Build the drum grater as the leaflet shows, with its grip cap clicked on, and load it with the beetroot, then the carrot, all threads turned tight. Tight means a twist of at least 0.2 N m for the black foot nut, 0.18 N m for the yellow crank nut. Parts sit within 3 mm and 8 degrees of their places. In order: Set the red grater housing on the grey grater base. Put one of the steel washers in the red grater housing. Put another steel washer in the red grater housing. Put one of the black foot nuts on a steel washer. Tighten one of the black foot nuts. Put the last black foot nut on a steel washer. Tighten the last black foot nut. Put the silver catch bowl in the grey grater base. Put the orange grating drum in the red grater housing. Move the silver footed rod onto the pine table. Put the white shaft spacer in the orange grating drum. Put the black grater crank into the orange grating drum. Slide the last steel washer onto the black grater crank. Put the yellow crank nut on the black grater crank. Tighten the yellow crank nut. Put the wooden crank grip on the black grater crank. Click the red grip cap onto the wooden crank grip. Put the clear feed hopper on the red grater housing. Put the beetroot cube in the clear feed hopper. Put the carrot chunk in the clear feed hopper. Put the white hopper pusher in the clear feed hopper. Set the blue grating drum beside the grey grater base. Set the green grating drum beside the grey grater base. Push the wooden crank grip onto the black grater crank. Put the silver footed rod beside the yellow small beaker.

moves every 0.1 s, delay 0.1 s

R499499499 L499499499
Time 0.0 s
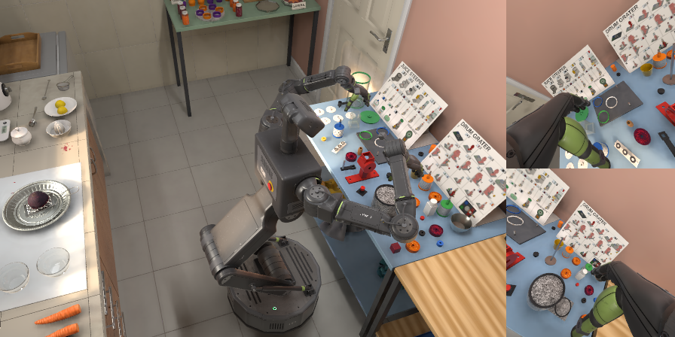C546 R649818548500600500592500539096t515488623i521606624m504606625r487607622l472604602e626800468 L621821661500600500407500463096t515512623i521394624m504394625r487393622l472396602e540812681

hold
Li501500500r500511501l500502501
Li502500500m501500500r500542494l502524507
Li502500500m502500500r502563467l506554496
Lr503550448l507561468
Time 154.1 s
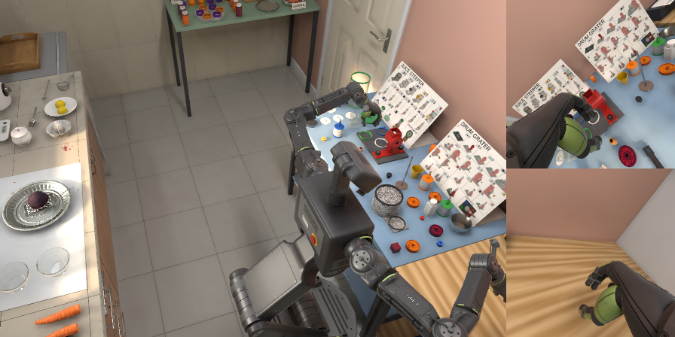C546 R715838423520597510587487453036t515521625i523572625m506572625r490540567l479539560e636798367 L637833640499600500402499482036t515478624i523428625m506427625r490460566l479461560e545809616

B500474501
B500480500
B500487500
B500494500
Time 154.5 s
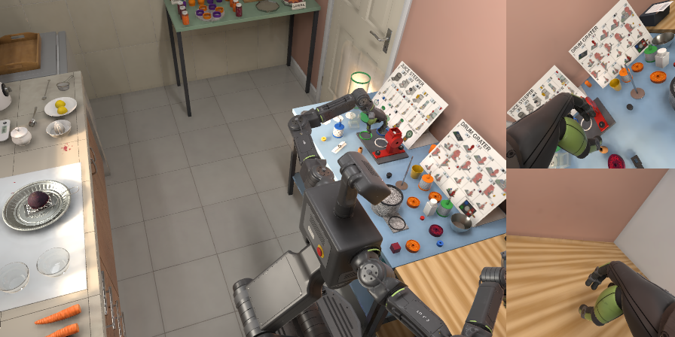C546 R719838413520597510587487453036t515521625i523572625m506572625r490540567l479539560e639798359 L640833630499600500402499482036t515478624i523428625m506427625r490460566l479461560e548809608

hold
hold
hold
hold
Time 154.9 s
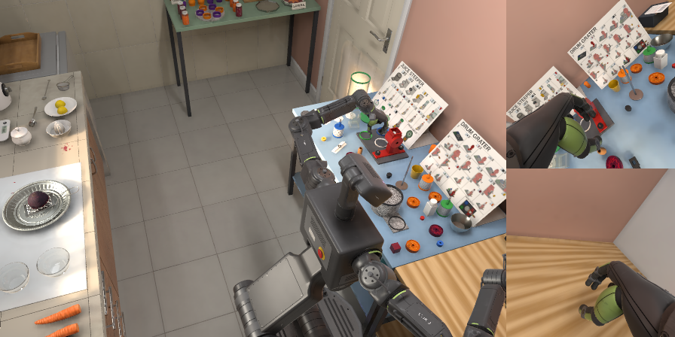C546 R719838413520597510587487453036t515521625i523572625m506572625r490540567l479539560e639798359 L640834630499600500402499482036t515478624i523428625m506427625r490460566l479461560e548809607

hold
L516499481t500509500i500491500m500491500
L532499465t500521500i500479500m500479500
L540499457500501500500t500531500i500469500m500469500
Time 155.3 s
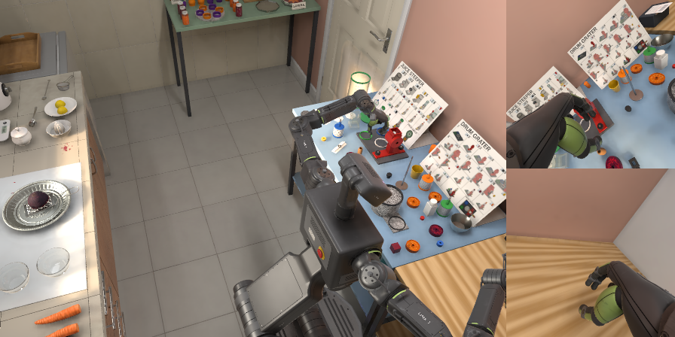C546 R718838413520597510587487453036t515521625i523572625m506572625r490540567l479539560e639798359 L645834625500600500402500482046t515483624i523423625m506422626r490460566l479461560e553810608

L539499458t500524499
L538499458500501500500t500513498
L538499458
L538499458e541501495
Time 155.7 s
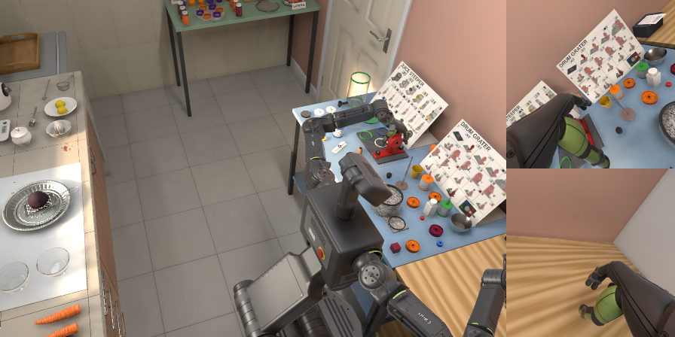C546 R719838413520597510587487453036t515521625i523572625m506572625r490540567l479539560e639798359 L662834607499600500401499483096t515511623i523396625m506395626r490460566l479461560e570813608

L538499458500501500500e543500492
L537499459e545498489
L537499459
L537498459
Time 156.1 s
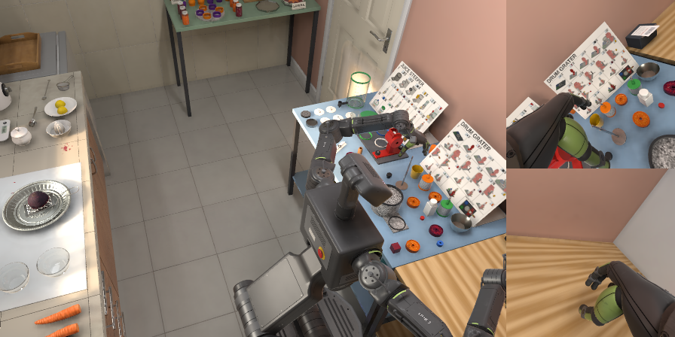C546 R719838413520597510587487453036t515521625i523572625m506572625r490540567l479539560e639798359 L679834589499600500401499484096t515511623i523396625m506395625r490460566l479461560e589812603

L537499459
L537499459500501500500
L538499459
L538500459500501499500
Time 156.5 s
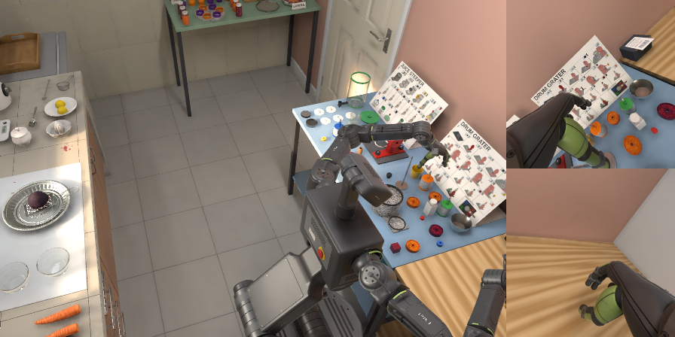C546 R719838413520597510587487453036t515521625i523572625m506572625r490540567l479539560e639798359 L696834572498600499401498485096t515512623i523396625m506395625r490460566l479461560e608811593

L537503459
L535511461500501499500e533498468
L533519464
L529530469
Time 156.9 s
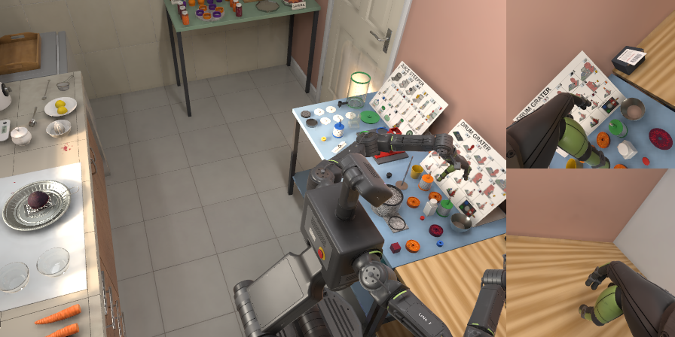C546 R719838413520597510587487453036t515521625i523572625m506572625r490540567l479539560e639798359 L712837554499600500401499486096t515512623i523396625m506395625r490460566l479461560e623811580

L524540474
L519547479500501500500
L515550483
L514551486500501499500
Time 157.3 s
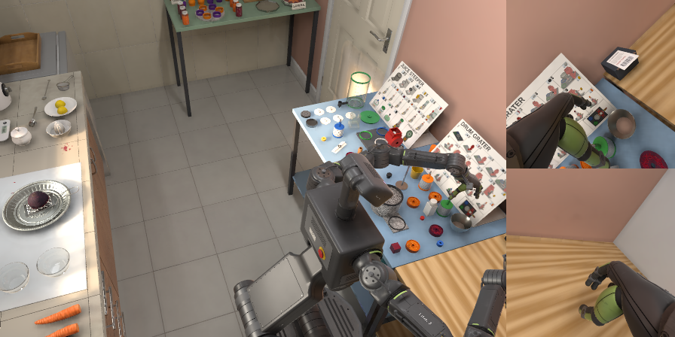C546 R719838413520597510587487453036t515521625i523572625m506572625r490540567l479539560e639798359 L723855543498600500401498487096t515512623i523396625m506395625r490460566l479461560e630819569

L512548487e508519480
L507530492
hold
hold
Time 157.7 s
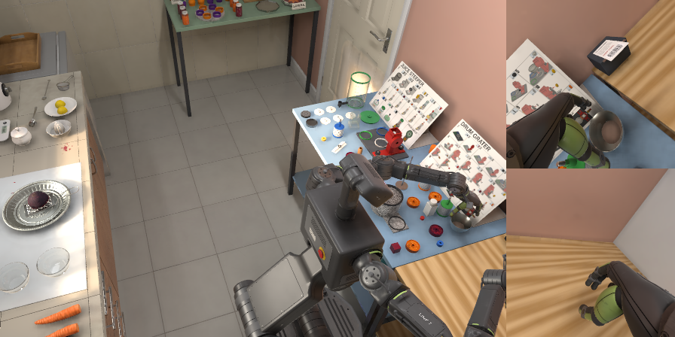C546 R719838413520597510587487453036t515521625i523572625m506572625r490540567l479539560e639798359 L728871538499600500401499488096t515512623i523396625m506395625r490460566l479461560e632825563

hold
hold
hold
L498499501
hold
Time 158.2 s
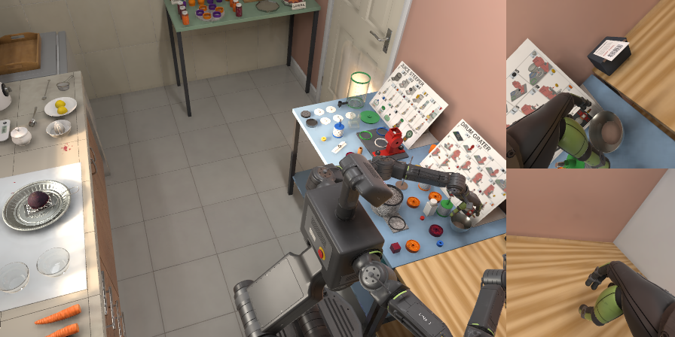C546 R719838413520597510587487453036t515521625i523572625m506572625r490540567l479539560e639798359 L728871539499600500401499488096t515512623i523396625m506395625r490460566l479461560e631825564

hold
hold
L499509499
L499520498
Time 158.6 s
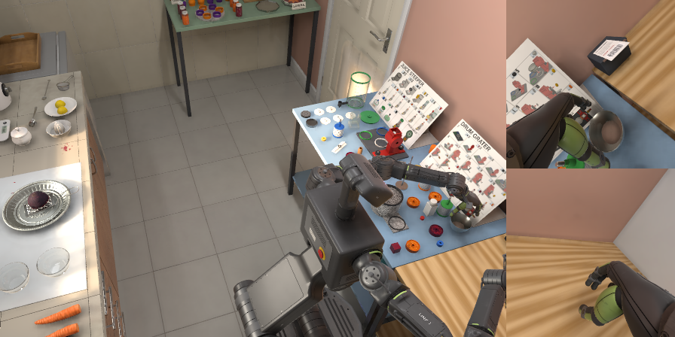C546 R719838413520597510587487453036t515521625i523572625m506572625r490540567l479539560e639798359 L727871539499600500401499488096t515512623i523396625m506395625r490460566l479461560e631825564

L499524498
L499521500
L499515501
L498509500
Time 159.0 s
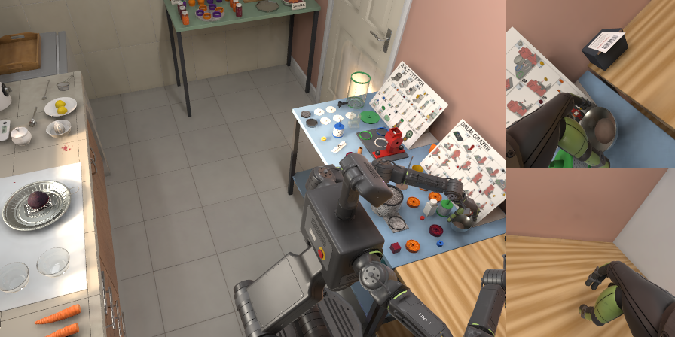C546 R719838413520597510587487453036t515521625i523572625m506572625r490540567l479539560e639798359 L727882538499600500401499488096t515512623i523396625m506395625r490460566l479461560e631830562

L499504500
hold
hold
hold
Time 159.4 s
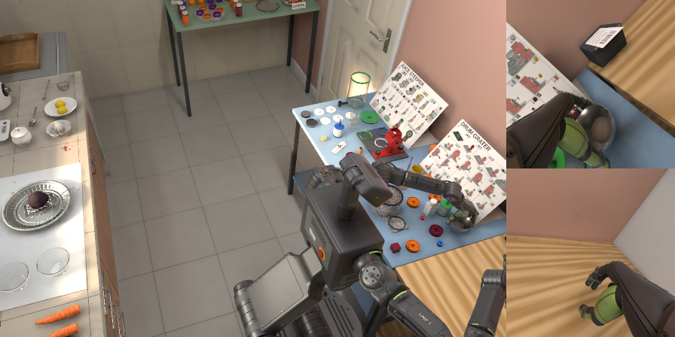C546 R719838413520597510587487453036t515521625i523572625m506572625r490540567l479539560e639798359 L727884538499600500401499488096t515512623i523396625m506395625r490460566l479461560e631831561

Lt500491501i500504500m500505500
L499498500i500504500
Lt500492501i500503500m500505500
L499498500t500499501i501495499m500505500
Lm500505500
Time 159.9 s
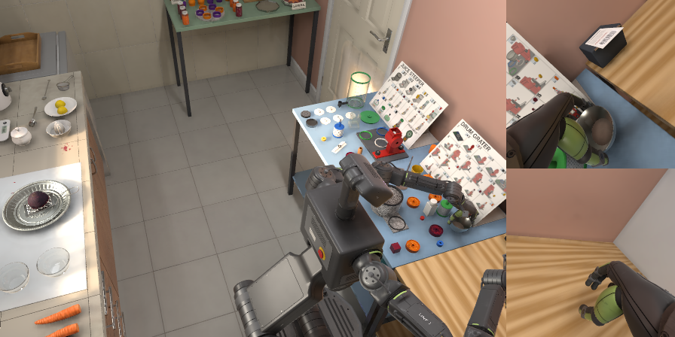C546 R719838413520597510587487453036t515521625i523572625m506572625r490540567l479539560e639798359 L727883538499600500401499488090t515506624i523401626m506401625r490460566l479461560e631831561

Lm500505500
Lt501500500i500497499m500505500
Lt500501500m500505500
Lt500496501i499500500m500501500
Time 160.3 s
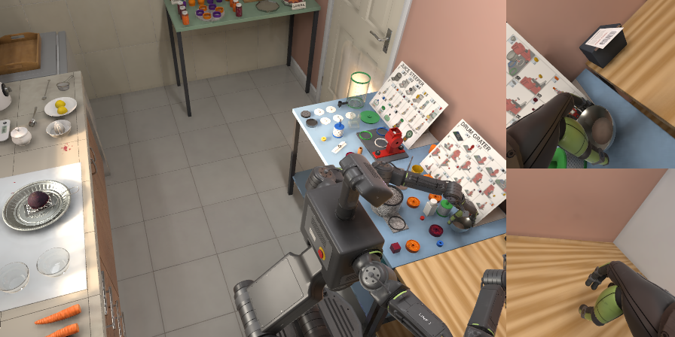C546 R719838413520597510587487453036t515521625i523572625m506572625r490540567l479539560e639798359 L728883538499600500401499488089t515507624i524398626m506406625r490460566l479461560e631831561

Lt500488502i500503501m500502500r500500497l500499498
Lt500482502i500505501m500505500l501500497
Lt500486502m500507500r500500497l501500497
Lt499489501i500505501m500510500r500500497l501500497
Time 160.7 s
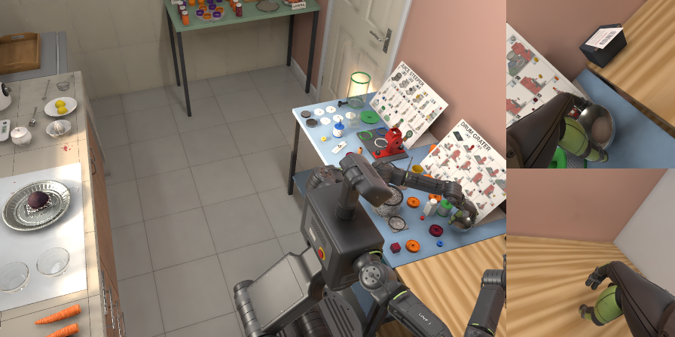C546 R719838413520597510587487453036t515521625i523572625m506572625r490540567l479539560e639798359 L728883538499600500401499488084t515501626i524400626m506404625r490460563l479461557e631831561

Lr500500497
Lr500500497l500500498
Li499503501r500500497l500500498
hold
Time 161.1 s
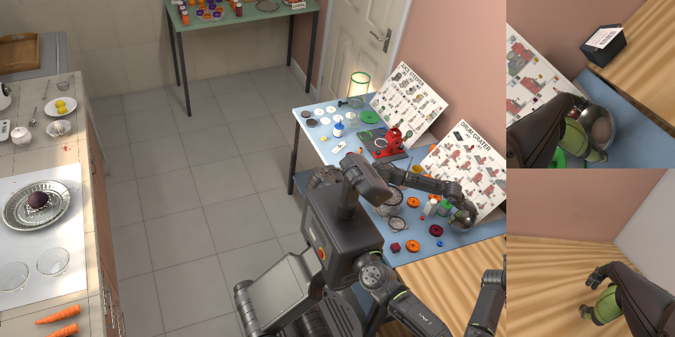C546 R719838413520597510587487453036t515521625i523572625m506572625r490540567l479539560e639798359 L728883538499600500401499488084t515502625i524401626m506405626r490460560l479461554e631831561

L498496500r500499498l500499498
L498482500
L499465501
L499452501t501488502m500508500r500499499l500499499
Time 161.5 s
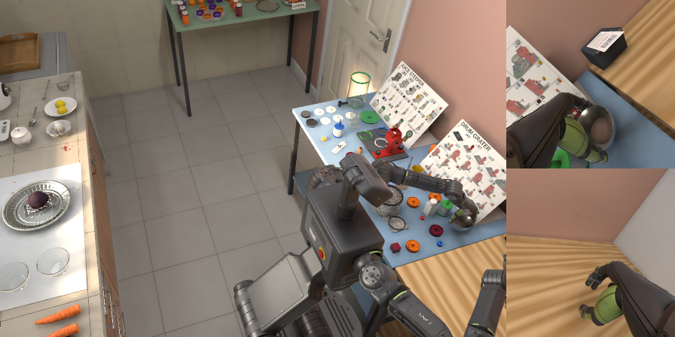C546 R719838413520597510587487453036t515521625i523572625m506572625r490540567l479539560e639798359 L728876538499600500401499488084t515502625i523401626m506405626r490459558l479460552e631828563

L498446501e504472504
L498442500e504469502
L498442500t500488501r499499499l500499499e505470498
L499442500500500500500e504470495
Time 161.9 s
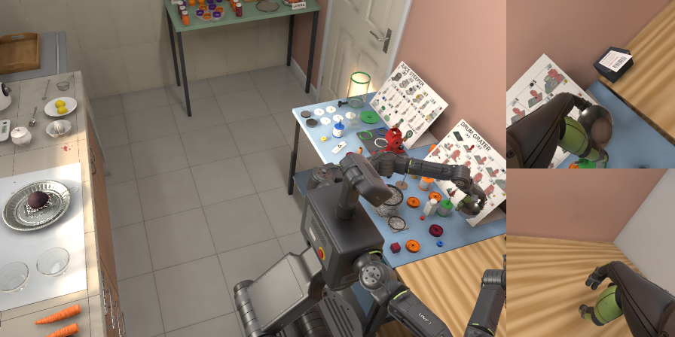C546 R719838413520597510587487453036t515521625i523572625m506572625r490540567l479539560e639798359 L727853538499600500401499488084t515502625i523401626m506405626r490459557l478459551e633816564

L499446500
L498466501
L498489500
hold
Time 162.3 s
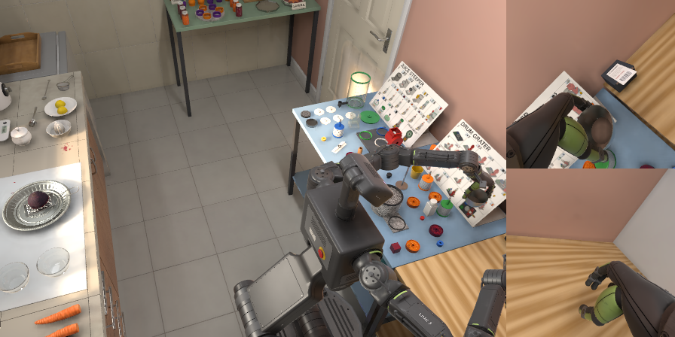C546 R719838413520597510587487453036t515521625i523572625m506572625r490540567l479539560e639798359 L727838538499600500401499488084t515502625i523401626m506405626r490458556l478458551e634808562

hold
B500501500
L498498501 B500509500
Lt498489501m501509499r500499499 B500523500
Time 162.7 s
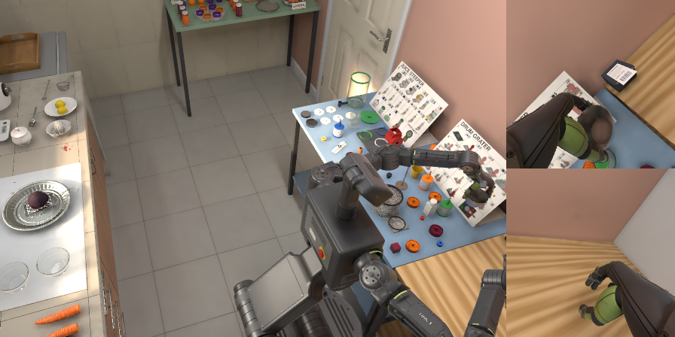C546 R719838413520597510587487453036t515521625i523572625m506572625r490540567l479539560e639798360 L727838538499600500401499488084t515502625i523401626m506405626r490458556l478458551e633808564

B500538499
B500549499
B500555499
B501556499
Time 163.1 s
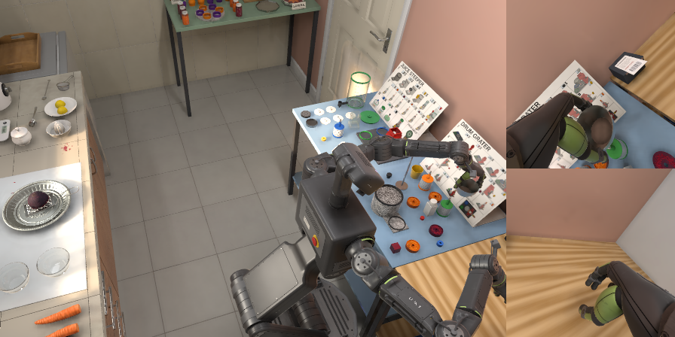C546 R712838433520597510587487453036t515521625i523572625m506572625r490540567l479539560e633797378 L721838558499600500401499488084t514502625i523401626m506405625r490457556l478458551e627808583

Lt501488502m500508500 B501551499
B500540499
B500526499
B500511500
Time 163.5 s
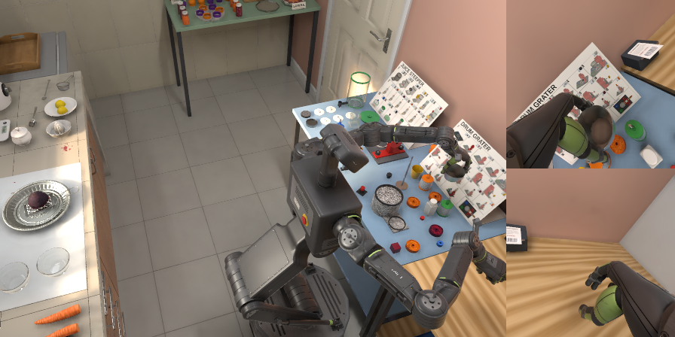C546 R706838450520597509587486452036t515521625i523572625m506572625r490540567l479539559e626798395 L715838575499600499401499488084t515502625i523401626m506405625r490457556l478458551e622808598

hold
hold
hold
L498499503
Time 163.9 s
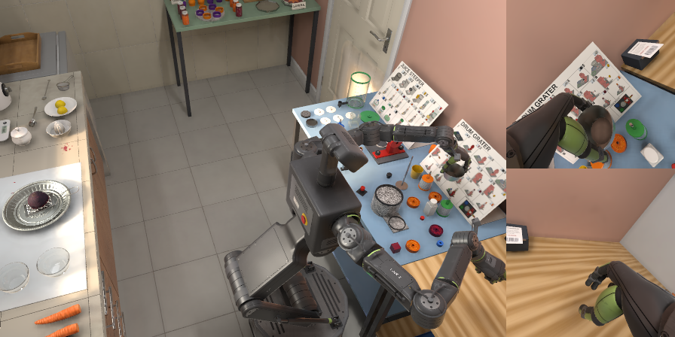C546 R706839448520597510587487452036t515521625i523572625m506572625r490540567l479539560e626798395 L716838573499600500401499488084t515502625i523401626m506405625r490457556l478458551e622808599

hold
hold
hold
hold
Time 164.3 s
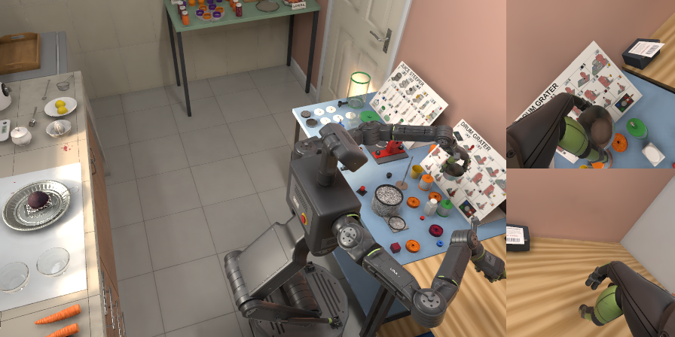C546 R706838449520597510587487452036t515521625i523572625m506572625r490540567l479539560e626798395 L715838574499600500401499488084t515502625i523401626m506405625r490457556l478458551e622808599

hold
L504491522
L508484543
L501485553500499500500
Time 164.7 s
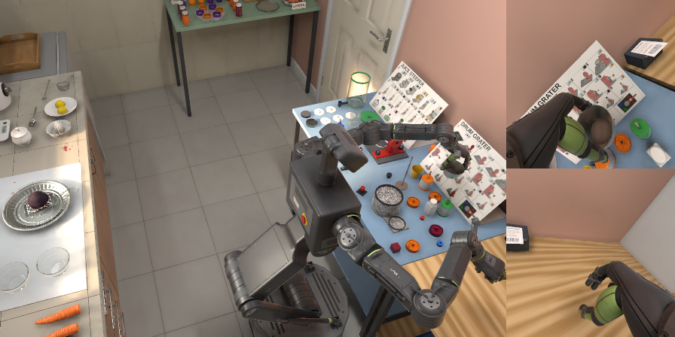C546 R706838449520597510587487452036t515521625i523572625m506572625r490540567l479539560e626798395 L717835583499600500401499488084t515502625i523401626m506405625r490457556l478458551e622805599

L490492553500498500500
L481496553500497499500
L477498551500497499500
L475499551500497500500e478503532
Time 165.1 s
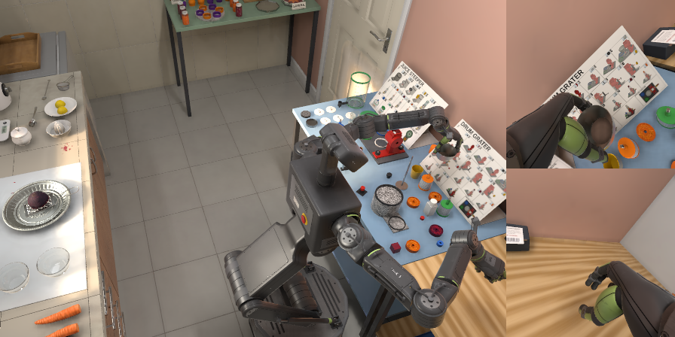C546 R706838449520597510587487452036t515521625i523572625m506572625r490540567l479539560e626798395 L711833605500600500401500484084t515502625i523401626m506405625r490457556l478458551e615807611

L476499551500497500500e477501529
L476498550
L476499550500498500500
L476499551500497500500
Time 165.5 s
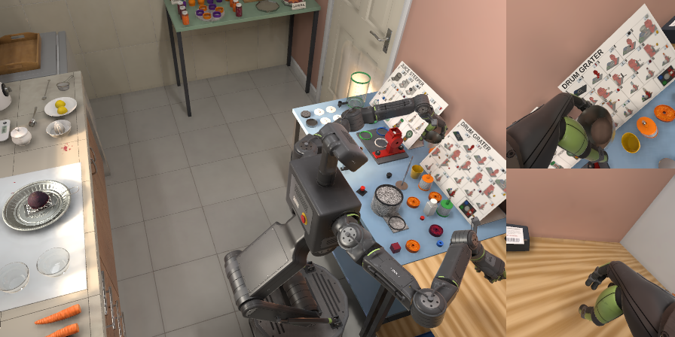C546 R706838449520597510587487452036t515521625i523572625m506572625r490540567l479539560e626798395 L701833626500600500402500481084t515502625i523401626m506405625r490457556l478458551e605808623

L476499550500497500500
L476499550500497500500
L476499551500497500500
L476499550500497500500
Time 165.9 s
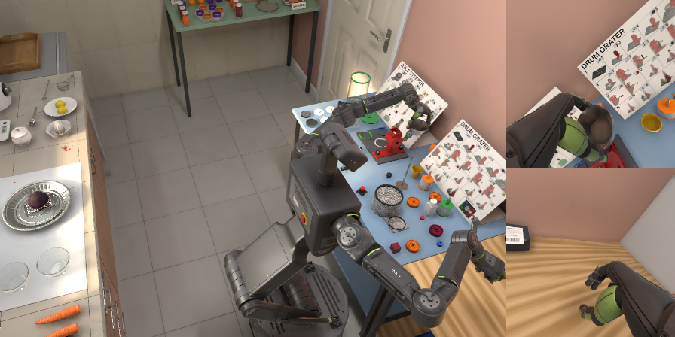C546 R706838449520597510587487452036t515521625i523572625m506572625r490540567l479539560e626798395 L691833648500600500403500477084t515502625i523401626m506405625r490457556l478458551e597808630

L476499550500497500500
L476500550
L475503549500498499500
L475512544500497499500
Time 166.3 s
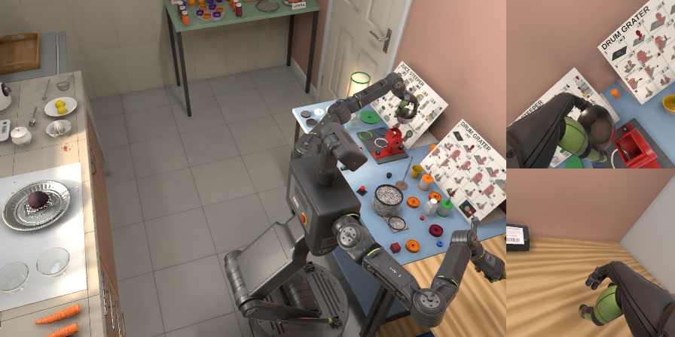C546 R706838449520597510587487452036t515521625i523572625m506572625r490540567l479539560e626798395 L681834670500600500404500473084t515502625i523401626m506405625r490457556l478458551e593807632

L476523538501497500500
L480537523501498500500e482516511
L484546508
L488551495500499500500
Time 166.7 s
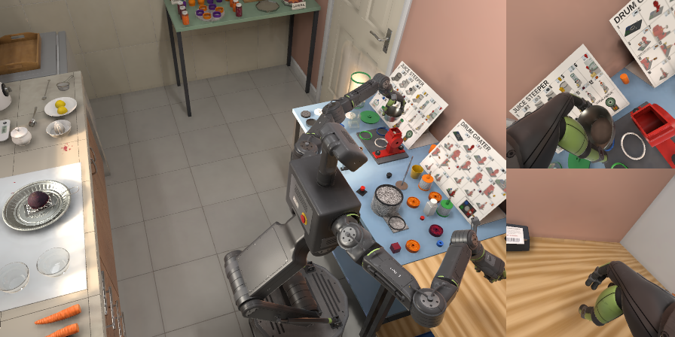C546 R706838449520597510587487452036t515521625i523572625m506572625r490540567l479539560e626798395 L672849681500600500405500470084t515502625i523401626m506405625r490457556l478458551e585814637

L491551488
L492551485
L493548485
L496529491
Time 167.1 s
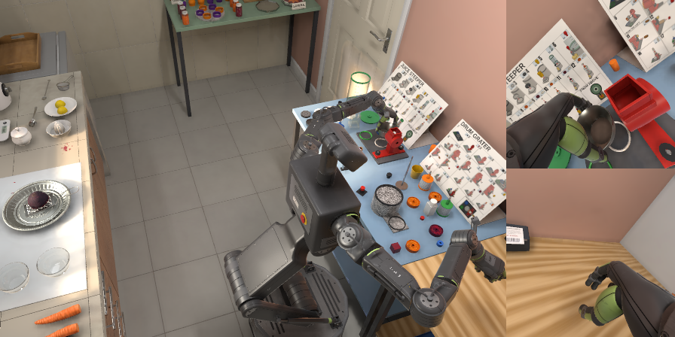C546 R706838449520597510587487452036t515521625i523572625m506572625r490540567l479539560e626798395 L669872675500600500405500470084t515502625i523401626m506405625r490457556l478458551e576825639

L498509496
hold
hold
hold
hold
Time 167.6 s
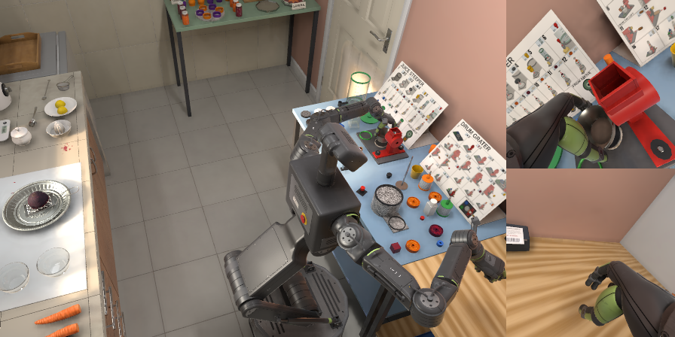C546 R706838449520597510587487452036t515521625i523572625m506572625r490540567l479539560e626798395 L669874674500600500405500470084t515502625i523401626m506405625r490457556l478458551e575827639

hold
L500498499
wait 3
L499503498500500501500
L498508497
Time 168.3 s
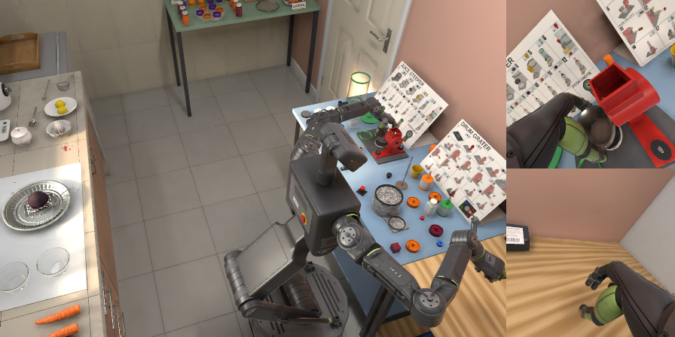C546 R706838449520597510587487452036t515521625i523572625m506572625r490540567l479539560e626798395 L669875674500600500405500470084t515502625i523401626m506405625r490457556l478458551e576827639

L498510496500500501500
L499507497
L499505498
L499504500t501489501i499503501
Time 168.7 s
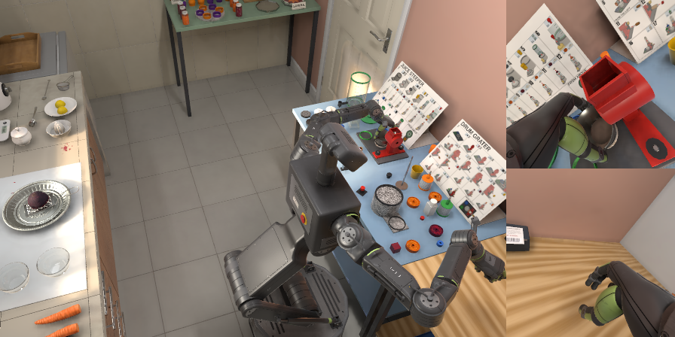C546 R706838449520597510587487452036t515521625i523572625m506572625r490540567l479539560e626798395 L668879673499600500405499470084t515502625i523401626m506405625r490457556l478458551e576828638

L499504500
L499503500
L499501500
hold
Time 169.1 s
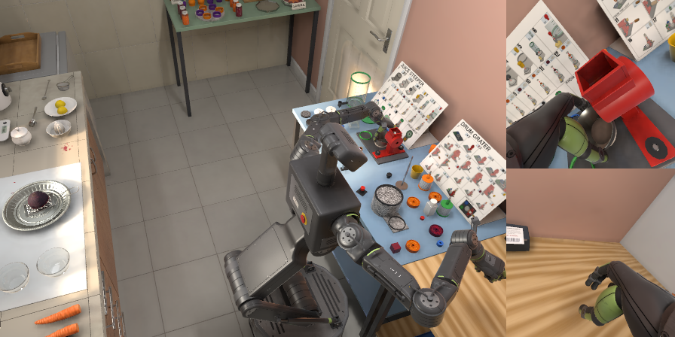C546 R706838449520597510587487452036t515521625i523572625m506572625r490540567l479539560e626798395 L668880673499600500405499470084t515502625i523401626m506405625r490457556l478458551e576829638

hold
hold
hold
L499500499
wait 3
Lt500494501i500502500m501504500
Lt501500500i500499500m500500501
Lt500502500i500498499m500498500
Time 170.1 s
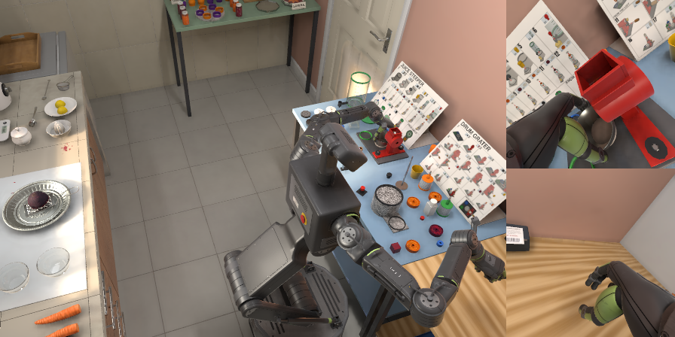C546 R706838449520597510587487452036t515521625i523572625m506572625r490540567l479539560e626798395 L668880673499600500405499470085t515503625i523401626m506405626r490457556l478458551e576829638

Lt500504500m500496500
Lt500506499i500497499m500489499r500501502l500501501
Lt500507498i501494498r500502506l501503503
Lt500504499i501493498r500501504l500501504
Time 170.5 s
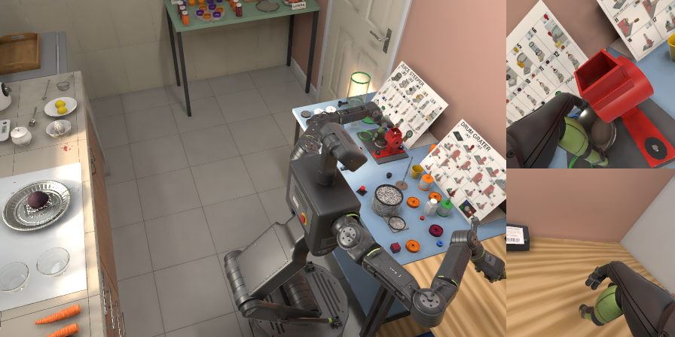C546 R706838449520597510587487452036t515521625i523572625m506572625r490540567l479539560e626798395 L668881673499600500405499470095t515509624i523400626m506397626r490458557l478459551e576829638

Li501493498r500501503l500501503
Li500496499r500501505l501501505
hold
Lr500500504l501500504
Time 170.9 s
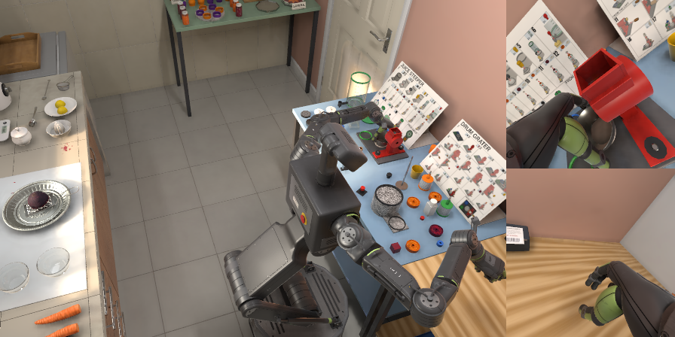C546 R706838449520597510587487452036t515521625i523572625m506572625r490540567l479539560e626798395 L668881673499600500405499470096t515512623i524394624m506394625r490460563l479461557e576829638

hold
hold
hold
L499489500
L499472499
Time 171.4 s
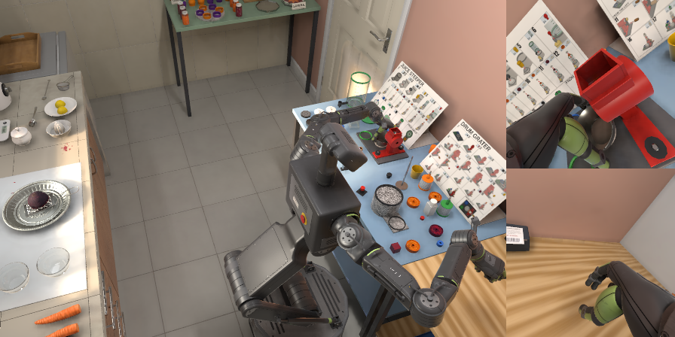C546 R706838449520597510587487452036t515521625i523572625m506572625r490540567l479539560e626798395 L668880673499600500405499470096t515512623i523394624m506394625r490460566l479461560e576829638

L499457498500502500500
L497452495500504500500e498480505
L495450492500505500500e496480505
L493449490500507500500e496482504
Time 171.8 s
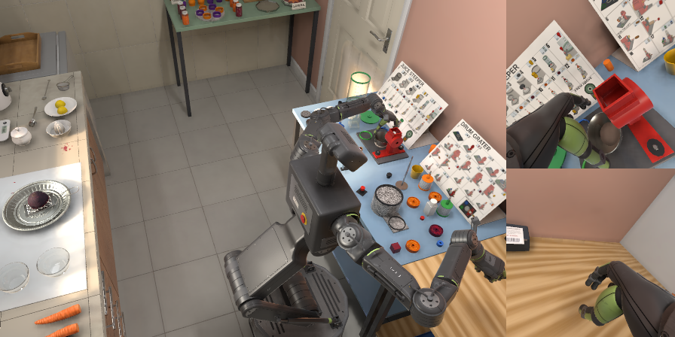C546 R706838449520597510587487452036t515521625i523572625m506572625r490540567l479539560e626798395 L668863672499600500404499473096t515512623i523394624m506394625r490460566l479461560e574821640

L491450485500508500500e496484504
L489452480500509500500e492484504
L485461472499509500500
L479472465499509500500
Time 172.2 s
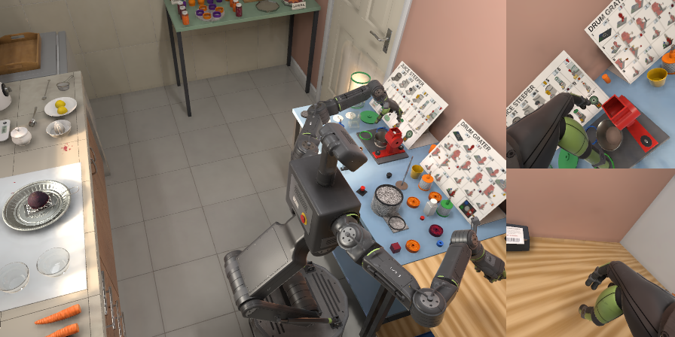C546 R706838449520597510587487452036t515521625i523572625m506572625r490540567l479539560e626798395 L664842664499600501401499485096t515512623i523394624m506394625r490460566l479461560e570815642

L476482459500509500500
L475492456500509500500
L474498454499509500500
L474500453499508500500
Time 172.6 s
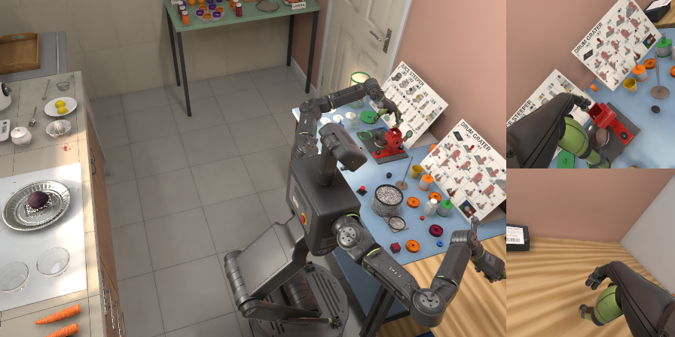C546 R706838449520597510587487452036t515521625i523572625m506572625r490540567l479539560e626798395 L654836647500600501400500498096t515512623i523394624m506394625r490460566l479461560e559814645

L474501454499508500500
L475501454499508500500
L476509456499508500500
L478521460499508500500
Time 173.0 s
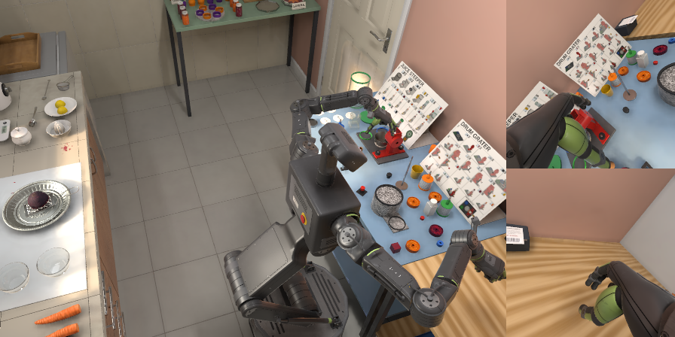C546 R706838449520597510587487452036t515521625i523572625m506572625r490540567l479539560e626798395 L644836627500600501401500510096t515512623i523394624m506394625r490460566l479461560e549814645

L483522471499506501500
L492512486
L498502497499501500500
hold
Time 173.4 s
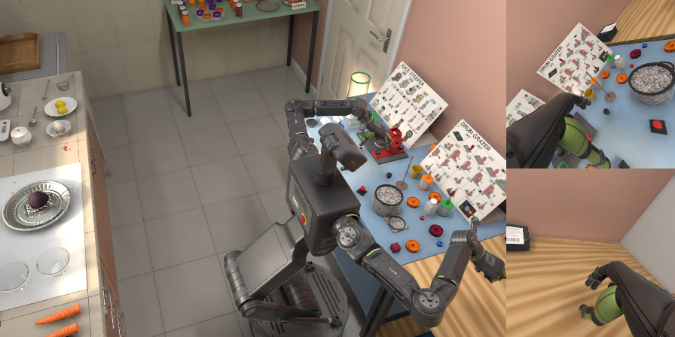C546 R706838449520597510587487452036t515521625i523572625m506572625r490540567l479539560e626798395 L638844617500600500401500517096t515512623i523394624m506394625r490460566l479461560e545814645

hold
B500502500
B500508500
B500517500
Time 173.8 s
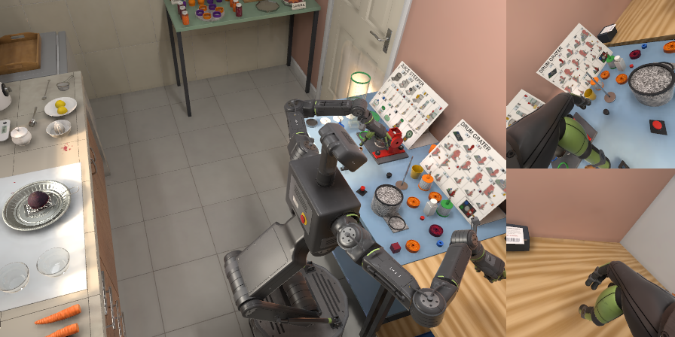C546 R706838449520597510587487452036t515521625i523572625m506572625r490540567l479539560e626798396 L638843617500600500402500518096t515512623i523394624m506394625r490460566l479461560e545814646

B500526500
B500535500
B500542499
B500549499
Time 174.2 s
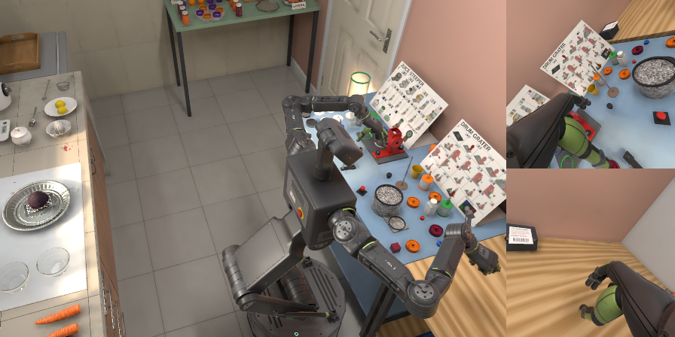C546 R702838461520597510587487452036t515521625i523572625m506572625r490540567l479539560e622798410 L634843629500600500402500518096t515512623i523394624m506394625r490460566l479461560e540814659

B499555499
B499559500
B499563500
B500565500
